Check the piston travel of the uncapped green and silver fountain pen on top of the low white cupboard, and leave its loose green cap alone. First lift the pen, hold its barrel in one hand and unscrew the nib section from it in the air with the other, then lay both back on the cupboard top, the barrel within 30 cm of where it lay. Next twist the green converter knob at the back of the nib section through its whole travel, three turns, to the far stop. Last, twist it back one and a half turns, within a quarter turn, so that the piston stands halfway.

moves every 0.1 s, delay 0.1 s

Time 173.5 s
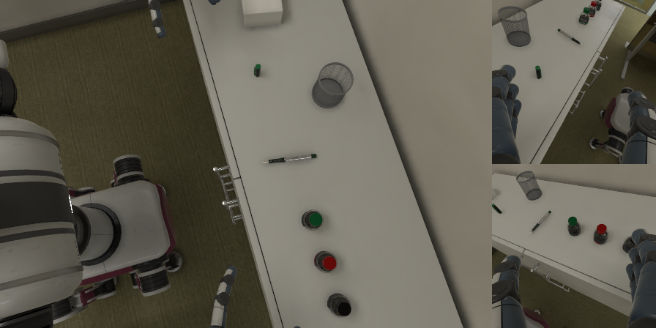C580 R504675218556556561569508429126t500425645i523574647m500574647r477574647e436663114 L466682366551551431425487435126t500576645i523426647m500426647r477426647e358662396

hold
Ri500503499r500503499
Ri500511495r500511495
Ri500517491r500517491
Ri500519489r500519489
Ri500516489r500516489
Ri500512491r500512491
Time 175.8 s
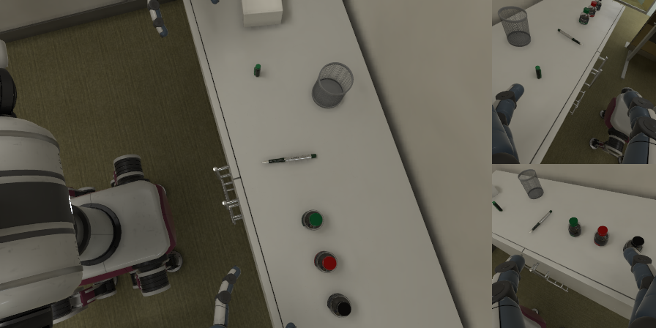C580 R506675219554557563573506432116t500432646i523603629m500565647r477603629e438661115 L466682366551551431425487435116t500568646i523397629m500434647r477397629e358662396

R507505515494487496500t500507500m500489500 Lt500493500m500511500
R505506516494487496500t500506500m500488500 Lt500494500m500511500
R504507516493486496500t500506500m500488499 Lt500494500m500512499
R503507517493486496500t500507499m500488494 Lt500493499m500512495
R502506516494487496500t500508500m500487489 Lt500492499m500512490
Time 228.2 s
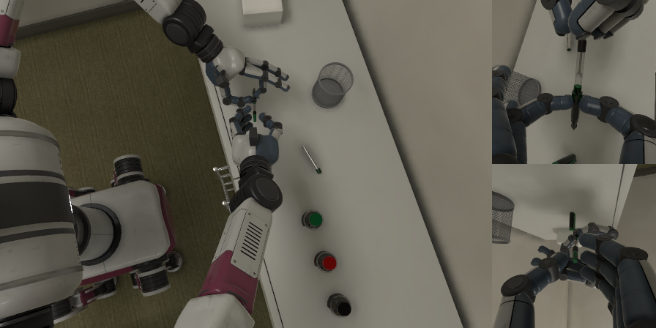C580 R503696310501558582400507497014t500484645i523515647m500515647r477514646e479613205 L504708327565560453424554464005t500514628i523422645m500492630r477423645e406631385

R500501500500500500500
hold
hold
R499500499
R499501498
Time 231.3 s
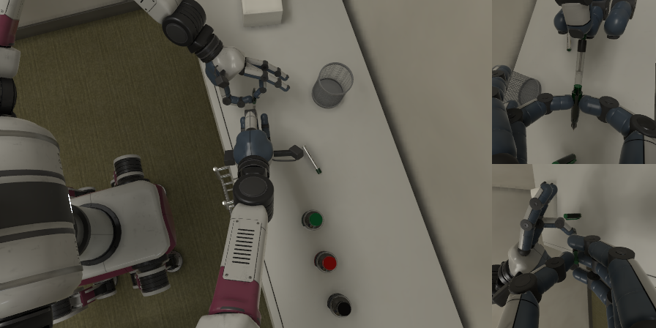C580 R502696310501558582528578444002t500492644i523502645m500511647r477504645e484621197 L504708327565560453424554464005t500514628i523422645m500492630r477423645e406631385

R499501500499466452500
R499500500500466452500t500506498m500491497
R499500499500466453500
R500501499499466453500
R500501499499466452500
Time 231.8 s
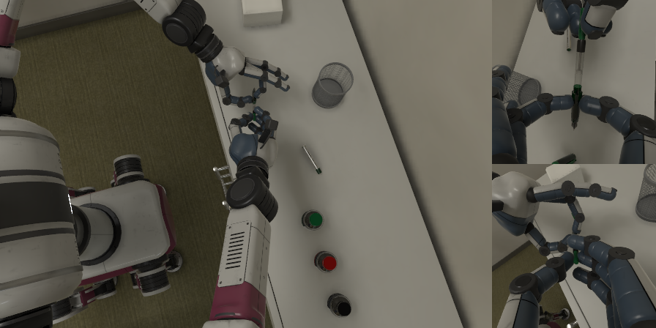C580 R502696310501558582598517487002t500492645i523502645m500511647r477504645e486624195 L504708327565560453424554464005t500514628i523422645m500492630r477423645e406631385

R500501500500466452500e505511493
R500501500500466452500
R501501499499466452500
R501500500499466453500
R501500500499466453500i500499500m500490496r500499500
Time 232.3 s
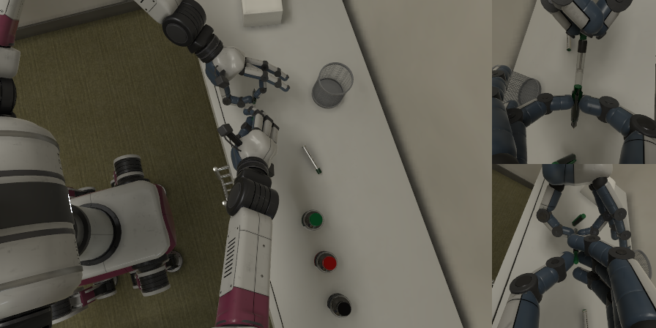C580 R502696310501558582565437543002t500492645i523502645m500511647r477504645e488628192 L504708327565560453424554464005t500514628i523422645m500492630r477423645e406631385

R502501499500466452500
R501501500500466452500
R500500500500466452500e507524491
R501499500499466452500
R501500500499466453500
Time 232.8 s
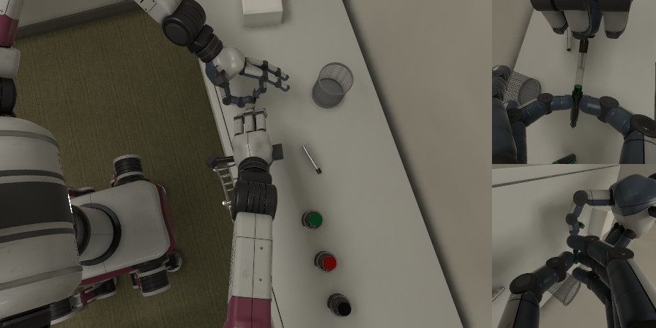C580 R502696310501558582463424554001t500492645i523501645m500511647r477503645e491638187 L504708327565560453424554464005t500514628i523422645m500492630r477423645e406631385

R501499501500466452500
R500500501500466452500
R500499501500466452500
R500499500499466452500e502513497
R500499500500469455500
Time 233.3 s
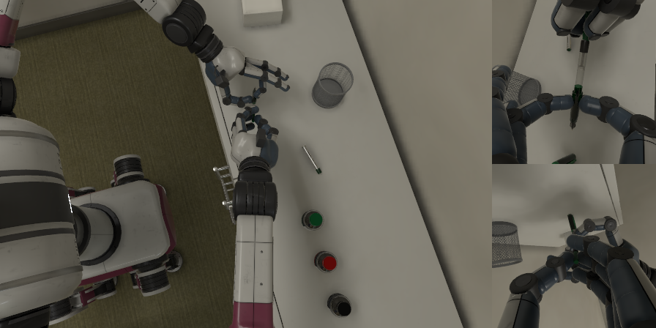C580 R503696310501558582401491507001t500492645i523501645m500511647r477503645e493646185 L504708327565560453424554464005t500514628i523422645m500492630r477423645e406631385

R500500500500480471500
hold
hold
hold
Rt500503499m500495498
R500500500500500501500t500501500m500499500
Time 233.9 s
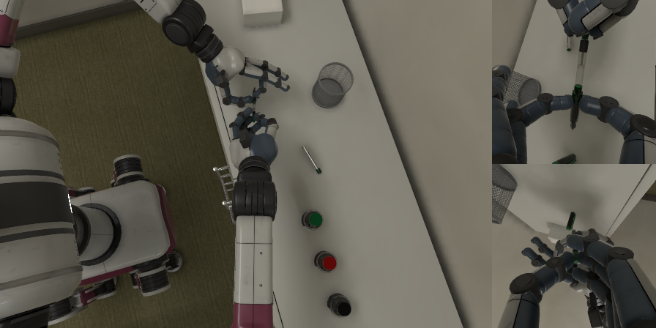C580 R503696310501558582408533478001t500492645i523501645m500511647r477503645e493649185 L504708327565560453424554464005t500514628i523422645m500492630r477423645e406631385

R500500500500502503500t500498500i500502500m500502500r500502500
R500500500500505507500t500497500i500503500m500503500r500503500
R500500500500515521500t500496499i500505500m500504499r500505500
R500501500500526537500t500493500i500510501m500505500r500508501e499494501
R500501500501532545500i500510501m500502500r500508501
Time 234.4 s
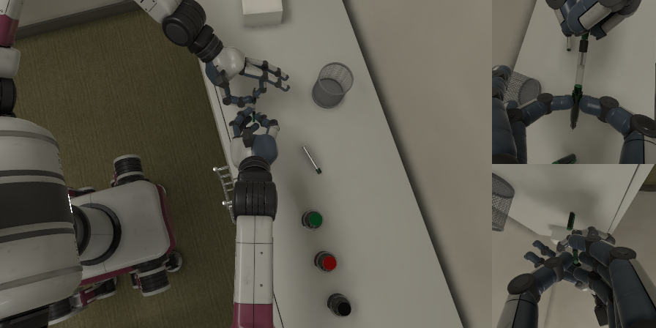C580 R503696310501558582403519488007t500489645i523504645m500514647r477506645e493648185 L504708327565560453424554464005t500514628i523422645m500492630r477423645e406631385

R500500500501533546500i500508501m500499500r500506501
R500500499500533546500e498488503
R500501499500533547500i500502501r500502501
R499501500501533547500i500501501
R499500500501533546500
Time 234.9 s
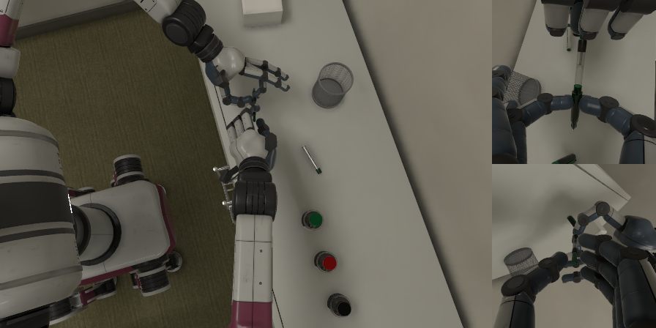C580 R503697310501558582430442542014t500483645i523514646m500515647r477514646e492642186 L504708327565560453424554464005t500514628i523422645m500492630r477423645e406631385

R498500500500532546500
R499500500500532546500
R500500500500533547500
R500500500500533547500
R499500500500533546500
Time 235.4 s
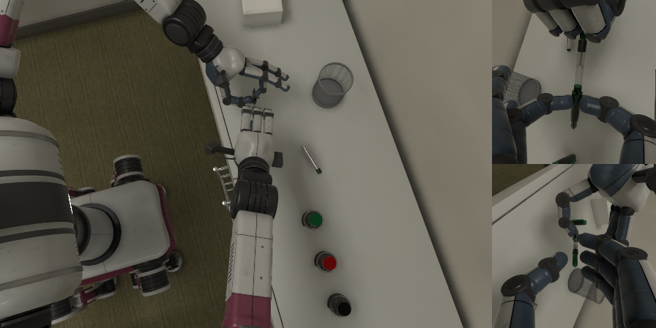C580 R502696310501558582527421555014t500483645i523515647m500515647r477515647e489632190 L504708327565560453424554464005t500514628i523422645m500492630r477423645e406631385

R499500500500533546500
R499499500501533546500
R500499500501533546500
R500499500500532545500
R500499501500532546500
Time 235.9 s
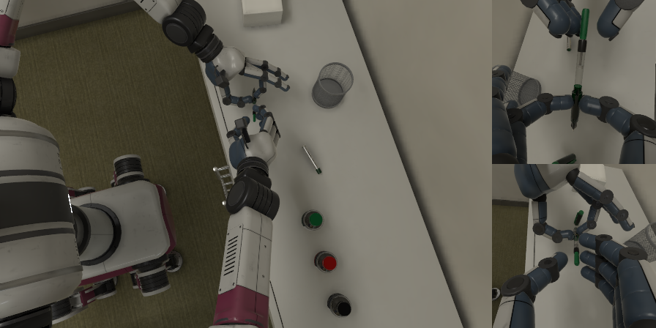C580 R502696310501558582597479513014t500483645i523515647m500515647r477515647e487626193 L504708327565560453424554464005t500514628i523422645m500492630r477423645e406631385

R500499501501533546500
R500499501501533546500
R500500500500532546500
R501500500500532546500
R501499501500533546500
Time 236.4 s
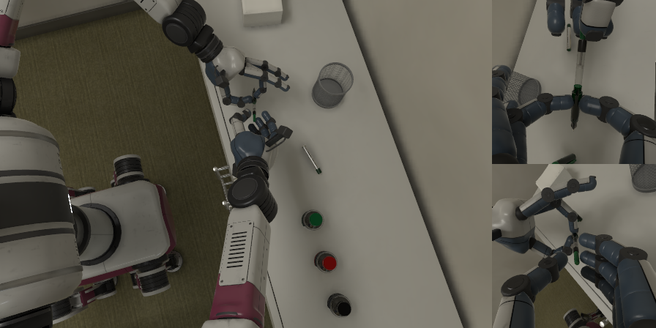C580 R502696310501558582570558459014t500483645i523515647m500515647r477515647e485623196 L504708327565560453424554464005t500514628i523422645m500492630r477423645e406631385

R501500500500533546500
R500500500501533546500
R501500500501533546500
R501500500500532546500e497496506
R501500500500532546500
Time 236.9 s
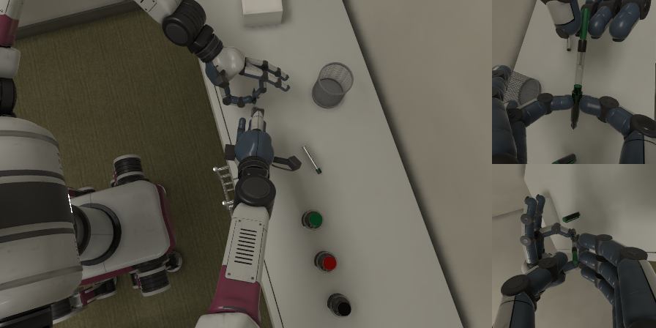C580 R502696310501557582474579445014t500483645i523515647m500515647r477515647e484619198 L504708327565560453424554464005t500514628i523422645m500492630r477423645e406631385

R500501500500533546500
R500501500500531543500
R500500500500519527500
R500499500500507510500
hold
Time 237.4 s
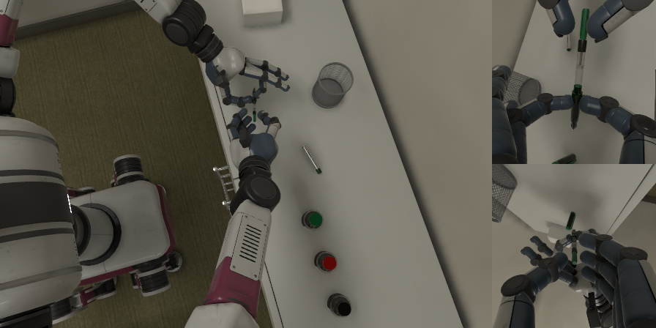C580 R502696310501558582408532478014t500483645i523515647m500515647r477515647e481616201 L504708327565560453424554464005t500514628i523422645m500492630r477423645e406631385

hold
Rt500505500i500495500m500495500r500495500
Rt500506500m500494500
Ri500494500m500494500r500494500
Rt500506500i500494500m500494500r500494500
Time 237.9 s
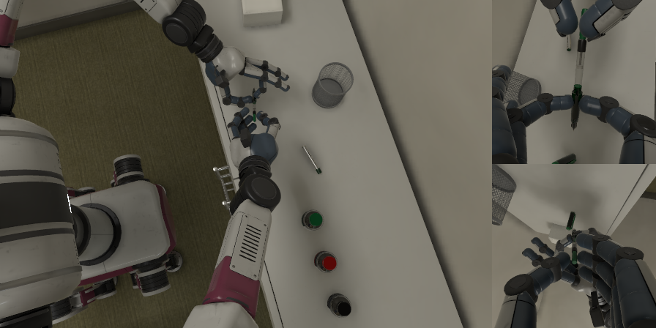C580 R503696310501558581407531479006t500487645i523511647m500511647r477511647e481616202 L504708327565560453424554464005t500514628i523422645m500492630r477423645e406631385

Rt500506500i500494500m500497500r500494500 Lt500495498m500505499r500499500
Rt500503499i500499499m500498499r500499499
Rt500505497i500499498m500495497r500499498
Rt500507495i500499498m500493496r500499498
R500500500500499499500t500507496i500498499r500498499
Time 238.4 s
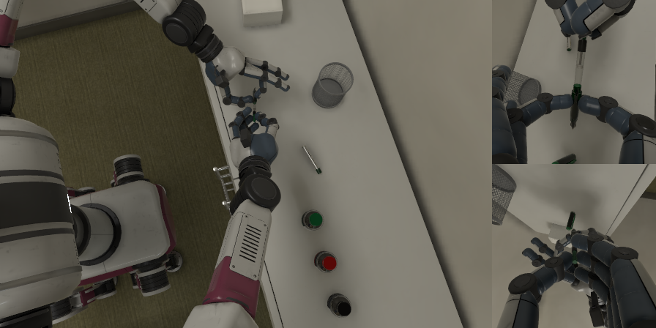C580 R503696310501558581407531479002t500490645i523506646m500510647r477506646e481616202 L504708327565560453424554464004t500514628i523422645m500492631r477421645e406631385

R500500500500495493500t500507497i500498500m500492497r500498500 Lt500497498m500506496
R500500500500489485500
R500500500500480471500m500491497
R500499500500471459500
R499499500500467453500
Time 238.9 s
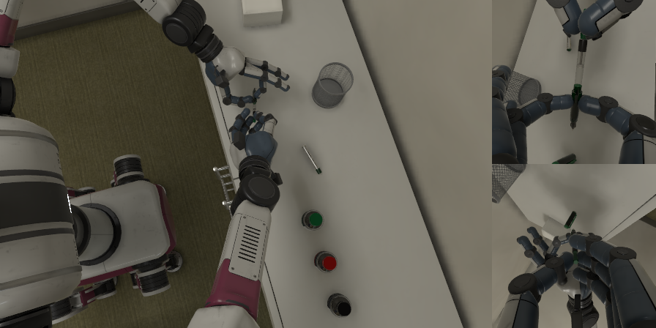C580 R502696310501558582428557460001t500492644i523504645m500510647r477504645e482617200 L504708327565560453424554464004t500514628i523422645m500492631r477421645e406631385

R499499500500466452500
R499500500500466452500
R499500500499466452500
R499500500499466452500
R499500500500466452500
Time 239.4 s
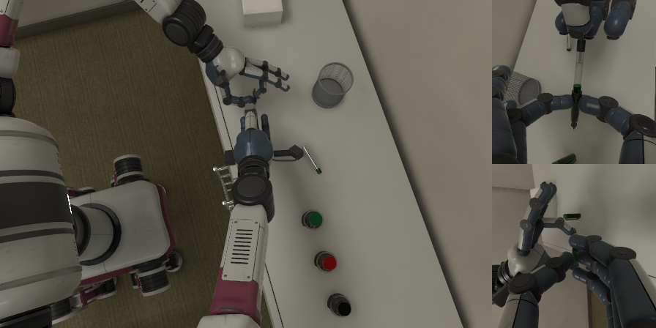C580 R502696310501558581528578444001t500491644i523504645m500510647r477504645e484621197 L504708327565560453424554464004t500514628i523422645m500492631r477421645e406631385

R499501499500466452500
R500501499500466452500
R500500500500466452500
R500500499499466452500
R500501499499466452500
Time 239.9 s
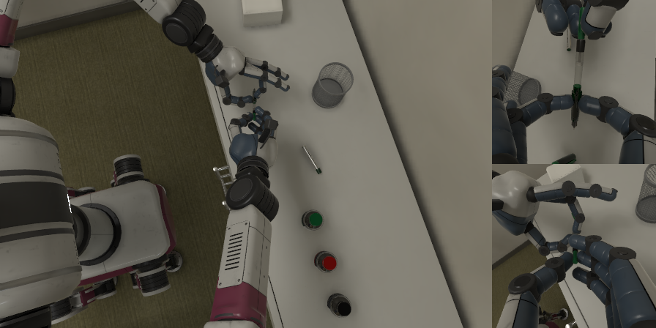C580 R502696310501558582598516487001t500491644i523504645m500510647r477504645e486624195 L504708327565560453424554464004t500514628i523422645m500492631r477421645e406631385

R500501500499465452500
R500501500500465452500
R501501499500466452500
R501500499500466452500e506515492
R500500500499466452500
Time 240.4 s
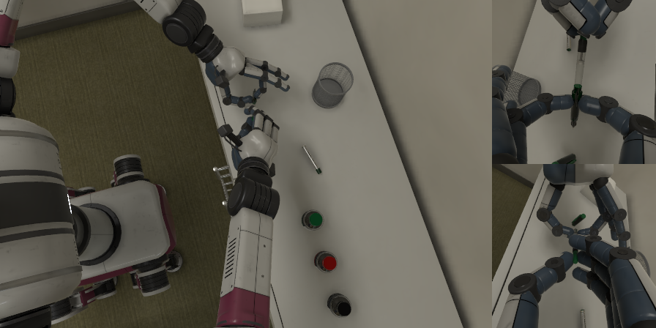C580 R502696310501558582563436544001t500491644i523504645m500510647r477504645e488628192 L504708327565560453424554464004t500514628i523422645m500492631r477421645e406631385

R501501499499466452500
R501500500499466452500t500506498m500490496
R501500500500466452500
R501500500500466452500e507526491
R501500500499466452500
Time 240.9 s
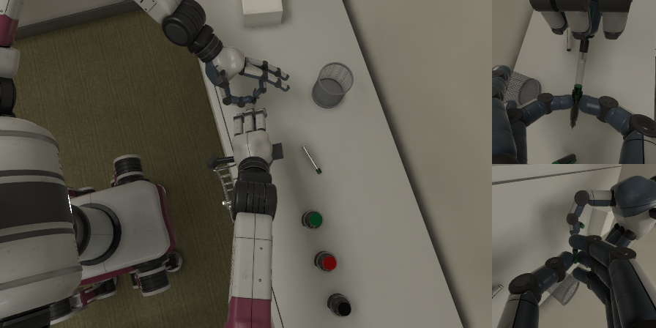C580 R502696310501558582461425553001t500491645i523504645m500510647r477504645e491637188 L504708327565560453424554464004t500514628i523422645m500492631r477421645e406631385

R501499500499466452500
R500499501500466452500
R500499500500466452500
R500500500499466452500e502514497
R500499501499468455500
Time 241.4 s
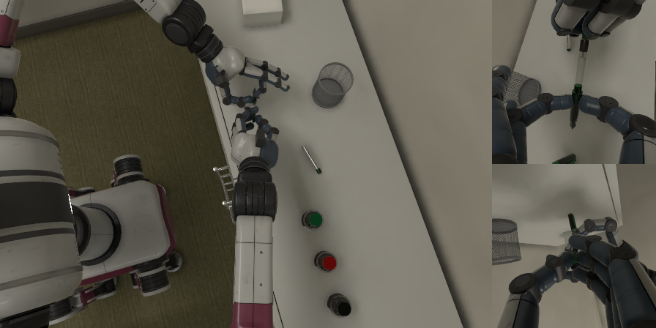C580 R503696310501558582400494506001t500491645i523504645m500510647r477504645e493646185 L504708327565560453424554464004t500514628i523422645m500492630r477421645e406631385

R500499501500479471500
R500500500
R500500500500499498500t500505498
Rt500502499i500501500m500492497r500501500
hold
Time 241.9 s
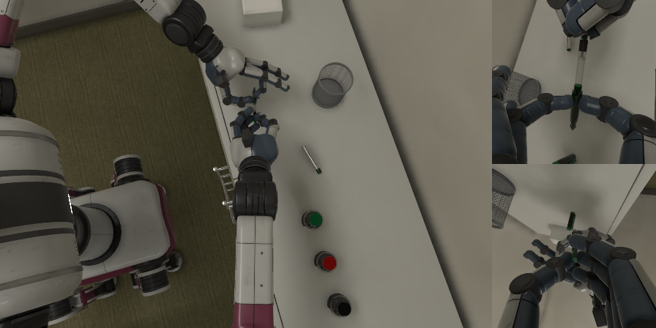C580 R503696310501558582406528482000t500492645i523504645m500509647r477504645e493650185 L504708327565560453424554464004t500514629i523422645m500492630r477421645e406631385

R500500500500501501500m500493498
R500501500500505507500t500503499m500498500
R500501500500510515500
R500500499501520529500
R500500499501529541500e499493500
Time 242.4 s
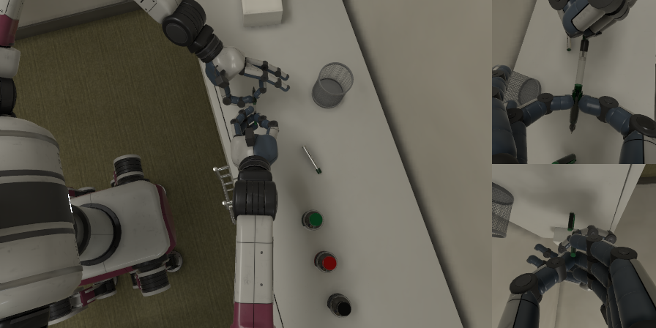C580 R503696310501558582401513492000t500493644i523504645m500505646r477505645e493649185 L504708327565560453424554464004t500514628i523422645m500492630r477421645e406631385

R499501499500533547500t500503499m500498499
R499501500500534548500t500504498i500499500m500497499r500499500
R500501500500534548500t500505498
R500501499500534548500i500498500m500495498r500498500e497486504 Lt500495498m500507497
R499501499500534549500t500506498 Lt500495497m500508495
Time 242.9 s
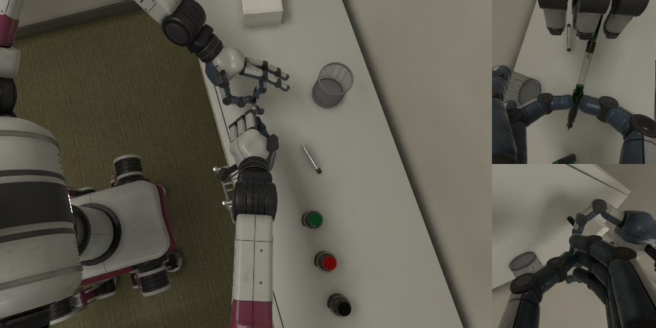C580 R503696310501558582438437546000t500494644i523504645m500507647r477504645e492642186 L504708327565560453424554464004t500514628i523422645m500492630r477421645e406631385

R498500500501534549500t500506497i500498499m500494497r500498499 Lt500494497m500510495r500501500
R499500500501535548500t500504498i500499500m500495498r500499500 Lt500493496m500511493
R499500500500534548500t500499500i500501501m500498499r500501501 Lt500494497m500509495
R499500500500534548500t500502499i500500501m500496498r500500501 Lm500510494
R500500500500534548500t500506498i500499500m500493498r500499500 Lm500509495
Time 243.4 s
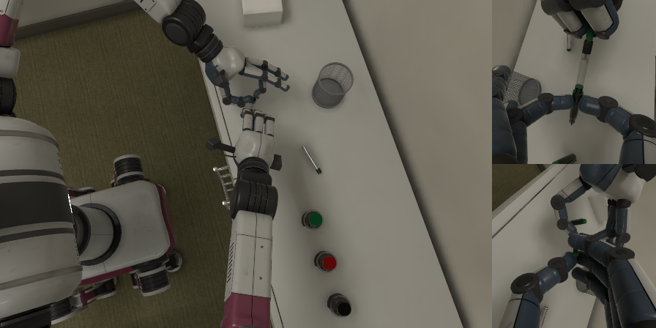C580 R502697310501558582540425553000t500495644i523503646m500507647r477503646e490632190 L504708327565560453424554464003t500514628i523422645m500493630r477423645e406631385

R499499501500534548500i500498499r500498499 Lt500497498i500501500m500505497r500501500
R499499501501534548500 Lr500500501
R500499500501534547500 Lr500499500
R501499500500534547500i500499500m500492497r500499500 Li500499500
R500499501500534548500
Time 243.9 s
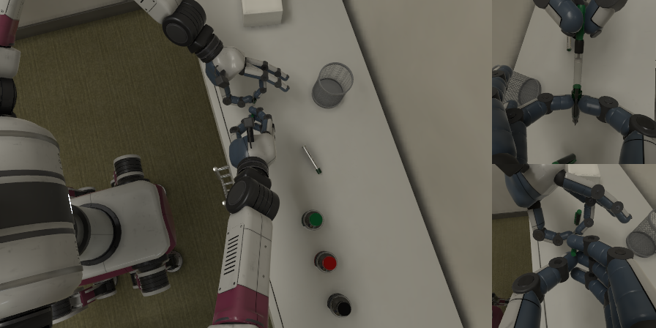C580 R502696310501558582600493503000t500496644i523501645m500508648r477501645e487626193 L504708327565560453424554464004t500514628i523423645m500492631r477422645e406631385

R500499501501534548500
R500499500501534548500
R501500500500533548500t500505498 Lm500507496
R501499501500533548500t500503499i500501500m500493497r500501500 Lt500496498m500508495
R501499501500534547500t500499500i500502501m500495498r500502501 Lt500495498m500509495
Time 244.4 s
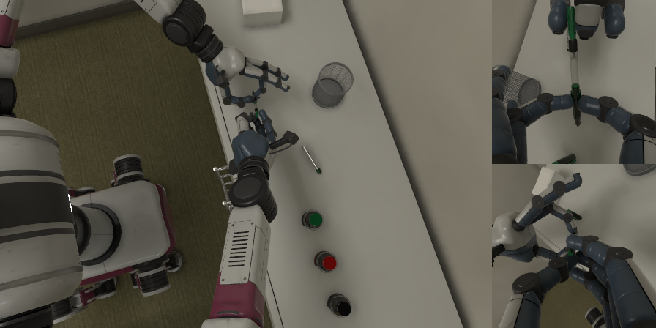C580 R502696310500558582553569451000t500496644i523501645m500508648r477501645e485622196 L504708327565560453424554464004t500514628i523422645m500492631r477422645e406631385

R500500500500534547500 Lt500494497m500510493
R500500500501534547500e498497504 Lt500493497m500512493
R501500500501534548500t500501499 Lm500513492
R501500500500534548500
R501501500500534548500 Lt500495497m500511493r500501500
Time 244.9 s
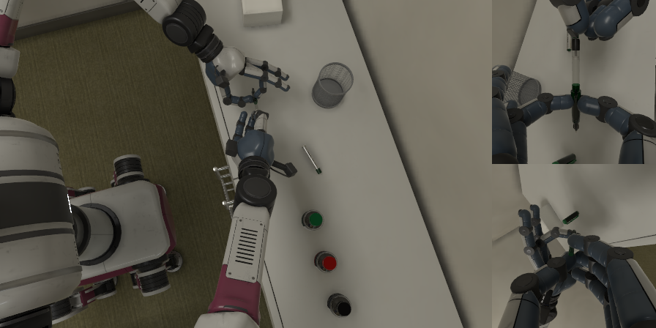C580 R502696310501558582451571450000t500494644i523502646m500508648r477502646e484619198 L504708327565560453424554464003t500513628i523422645m500492631r477422645e406631385

R501501500500534548500e496494506 Lt500497498i500501500m500508495
R501501499500534548500 Lt500498499m500506496
R500500499501532544500 Lr500499500
R500500500500520528500 Li500499500
R500500500500507511500
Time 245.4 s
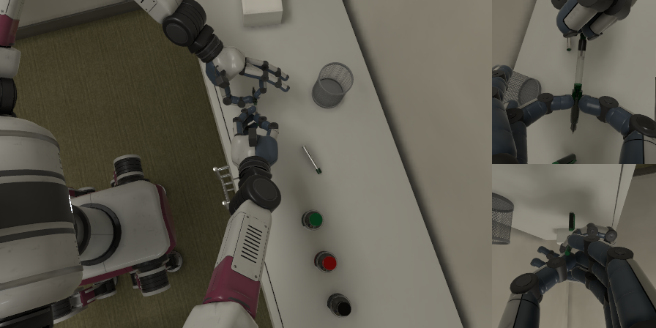C580 R503696310501558582400504499000t500494644i523502646m500508648r477502646e481615202 L504708327565560453424554464004t500514629i523423645m500492631r477422645e406631385

R500500500
hold
hold
R500500499t500498500i500503500m500499498r500503500
R500499498t500492501i500509501m500504499r500509501
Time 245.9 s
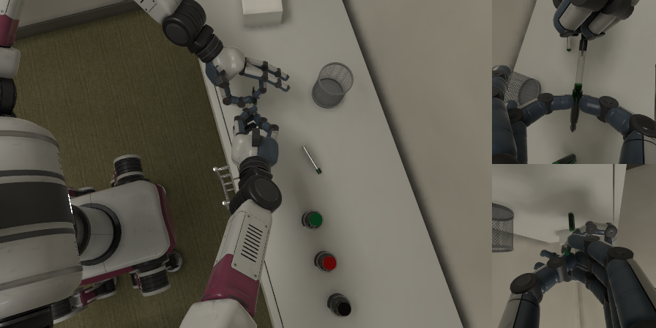C580 R503696310501558582400499501000t500494644i523503646m500508648r477503646e480614203 L504708327565560453424554464004t500514629i523422645m500492631r477422645e406631385

R500496495t500489501i500512501m500508500r500512501
R500494492t500490501m500508500
R500492488t500494500i500506500m500505500r500506500
R500490487500498497500
R499492490500487482500
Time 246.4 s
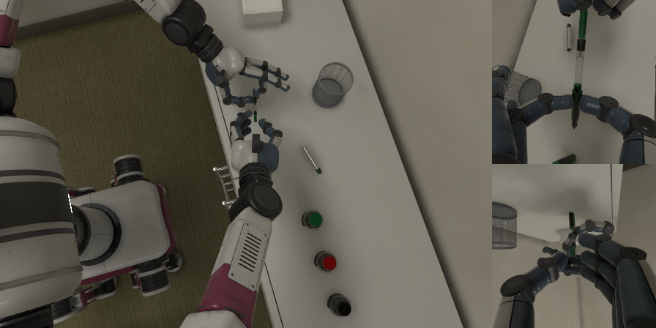C580 R503693306501558582400500501015t500483645i523515647m500516647r477515647e479612200 L504708327565560453424554464004t500514629i523422645m500493630r477422645e406631385

R500495495499476466500
R500498497499470458500
R500498498500469456500
R499498497500469456500t500501500
R499497497500469457500
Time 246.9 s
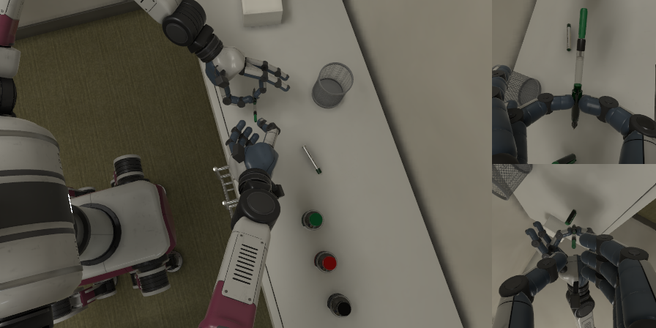C580 R502691303501558582430559459016t500482645i523515647m500516647r477515647e479613194 L504708327565560453424554464004t500514629i523422645m500493630r477422645e406631385

R499498498500470457500
R499498498500470457500
R499498498499469457500
R499499498499469456500
R499499498500469456500
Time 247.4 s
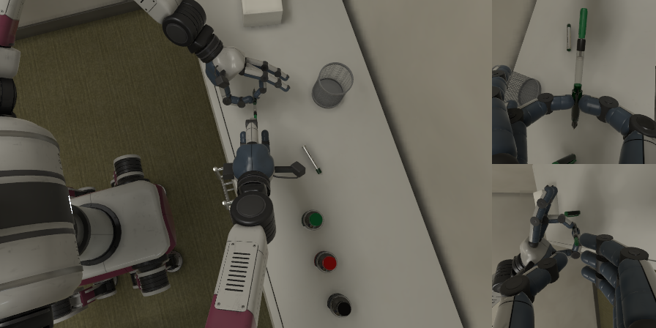C580 R502690302501558581520580443015t500483645i523515647m500516647r477515647e481616189 L504708327565560453424554464004t500514629i523422645m500493630r477422645e406631385

R500499498500469457500
R500499498499469457500
R499500499499470457500
R499500499500470457500
R500501499500471460500
